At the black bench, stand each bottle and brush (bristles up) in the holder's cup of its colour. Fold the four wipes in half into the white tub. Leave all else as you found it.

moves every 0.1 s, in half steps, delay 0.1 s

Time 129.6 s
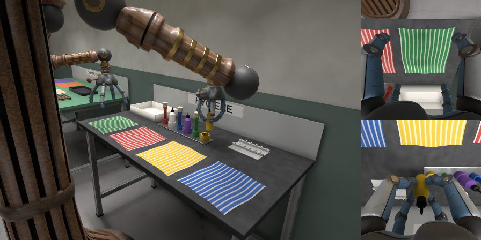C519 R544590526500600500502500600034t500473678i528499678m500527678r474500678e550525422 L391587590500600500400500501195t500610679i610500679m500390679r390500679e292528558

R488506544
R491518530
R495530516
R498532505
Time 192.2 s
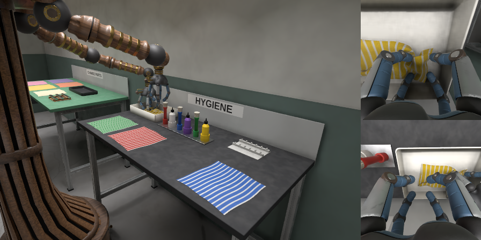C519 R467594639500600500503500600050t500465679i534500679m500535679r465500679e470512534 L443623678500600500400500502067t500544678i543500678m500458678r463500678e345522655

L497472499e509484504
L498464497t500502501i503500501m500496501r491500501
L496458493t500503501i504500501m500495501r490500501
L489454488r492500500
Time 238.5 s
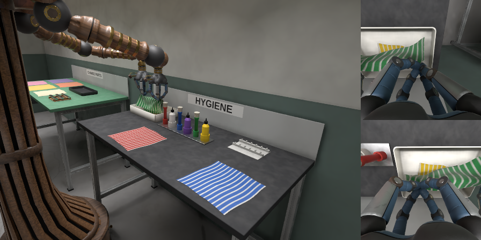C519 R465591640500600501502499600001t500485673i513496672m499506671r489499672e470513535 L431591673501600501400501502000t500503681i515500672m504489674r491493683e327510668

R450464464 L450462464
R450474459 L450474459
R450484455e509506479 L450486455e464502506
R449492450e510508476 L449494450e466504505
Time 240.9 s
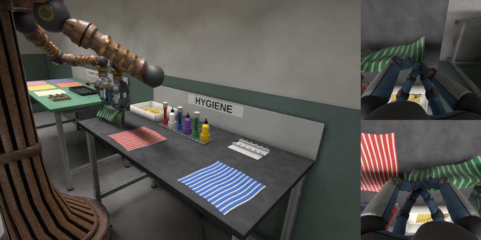C519 R409598589500600500502500600001t500485673i513496672m499506671r489499672e471534506 L375598622500600501400500502000t500503681i515500672m504489674r491493683e280526664

hold
hold
hold
hold
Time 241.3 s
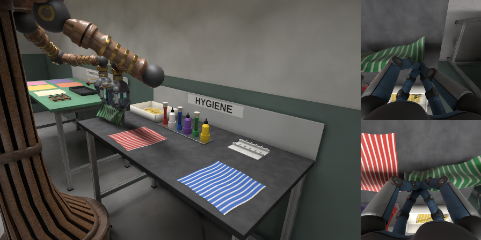C519 R409598589500600500502500600001t500485673i513496672m499506671r489499672e471534506 L375598623500600501400500502000t500503681i515500672m504489674r491493683e280526664

R502506499 L502508499
R504516500 L503516501
R505526502 L506524503
R507532505 L508530507
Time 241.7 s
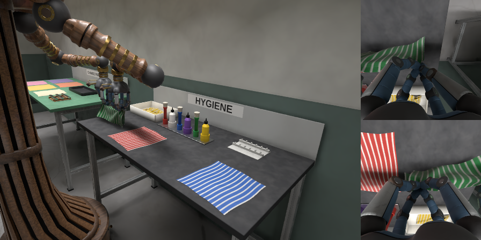C519 R409600589500600500502500600001t500485673i513496672m499506671r489499672e471534506 L376600623500600500400500502000t500503681i515500672m504489674r491493683e280527664

R512532509e497502502 L512534509
R514530513 L513532511
R518528515 L517526514
R519524514 L519524517
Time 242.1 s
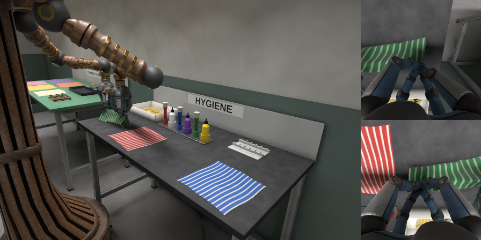C519 R411607592500600500502500600001t500485673i513496672m499506671r489499672e470535506 L378607625500600500400500502000t500503681i515500672m504489674r491493683e282529663

R520522516 L521522518
R521522518 L521520518
R522520520 L521520518
R521518521 L521520521
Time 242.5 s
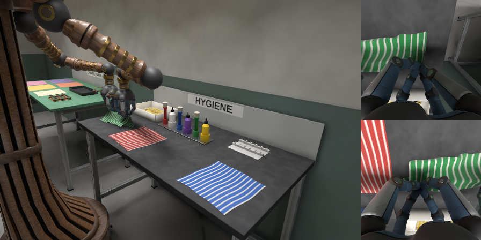C519 R416613596500600500502500600001t500485673i513496672m499506671r489499672e469536507 L383613630500600500400500502000t500503681i515500672m504489674r491493683e285531662

R522518520 L522518520e523500503
R522518520 L522516520
R523516521e499494514 L523514521
R522514520e499492514 L523514521
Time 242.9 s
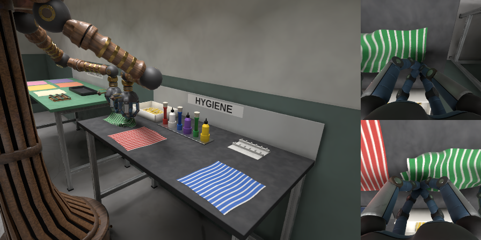C519 R421617601500600500502500600001t500485673i513496672m499506671r489499672e468537509 L388617634500600500400500502000t500503681i515500672m504489674r491493683e289531663

R520512516 L521512518
R517510514 L517510514
R513506511 L512506509
R508504507 L508504507
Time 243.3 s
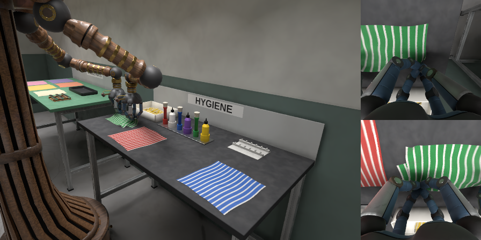C519 R426620606500600500502500600001t500485673i513496672m499506671r489499672e468536511 L393620639500600500400500502000t500503681i515500672m504489674r491493683e293532663

hold
R502500499
hold
hold
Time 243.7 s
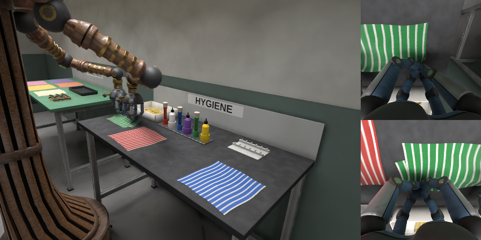C519 R427621607500600500502500600001t500485673i513496672m499506671r489499672e468536512 L394621640500600500400500502000t500503681i515500672m504489674r491493683e294532663

Ri474504481r527501480
Rt500508494i485504489m501487489r515501489
Rt500490502i508504501m501513502r491501501
Rt500477505i524504506m501531507r474501506
Rt500475506i527504507m501534508r471501507
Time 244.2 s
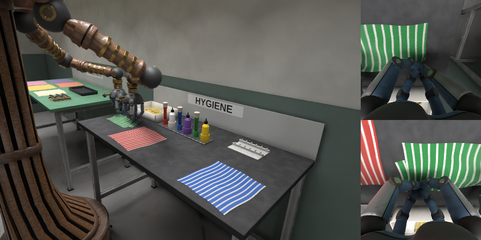C519 R427621607500600500502500600005t500484673i515497672m499508671r487499672e468536512 L394621640500600501400500502000t500503681i515500672m504489674r491493683e294532663

Rt500485504m500524506r480501506
Rt500495501i508500502m500509502r492501502
hold
hold
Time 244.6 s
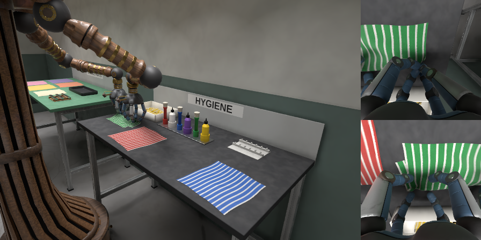C519 R427621607500600500502500600060t500460679i540500679m500540679r461500679e468536512 L394621640500600501400500502000t500503681i515500672m504489674r491493683e294532663

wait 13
R498496497
R498492497
R500490496
R500488496
R499486494
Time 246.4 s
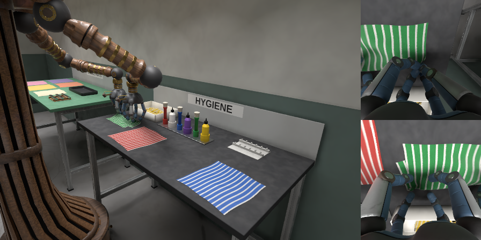C519 R427620607500600500502500600061t500460679i540500679m500540679r460500679e468536511 L394621640500600501400500502000t500503681i515500672m504489674r491493683e294532663

R499484494
R500484496
R500486496
R500490496
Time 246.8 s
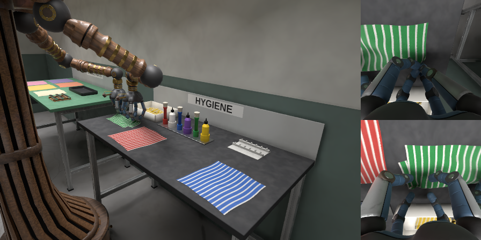C519 R427617606500600500502500600061t500460679i540500679m500540679r460500679e469535511 L394621640500600501400500502000t500503681i515500672m504489674r491493683e294532663

R498494497
R498496497
hold
hold
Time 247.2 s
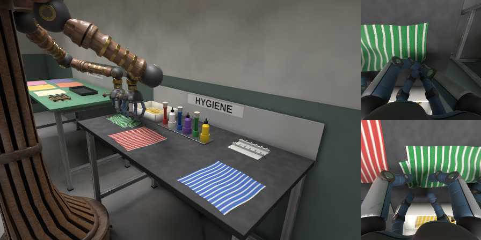C519 R427616605500600500502500600061t500460679i540500679m500540679r460500679e469535511 L394621640500600501400500502000t500503681i515500672m504489674r491493683e294532663

R502502499i501500500m500501500r499500500
R502506499
R502510499
R503512498
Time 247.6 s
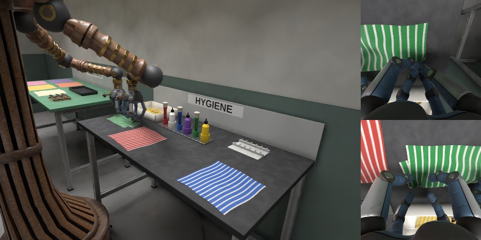C519 R427617606500600500502500600061t500460679i541500679m500541679r460500679e469535511 L394621640500600501400500502000t500503681i515500672m504489674r491493683e294532663

R503516498
R503520498e497502504
R501520497
R501520497
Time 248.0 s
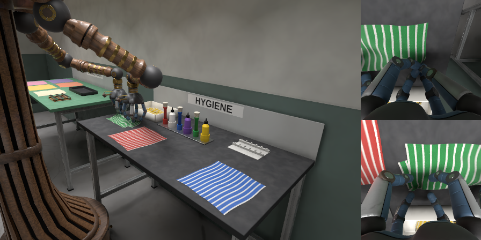C519 R428621606500600500502500600061t500460679i541500679m500541679r459500679e469536511 L394621640500600501400500502000t500503681i515500672m504489674r491493683e294532663

R499518498
R499514498
R499510498
R501506497
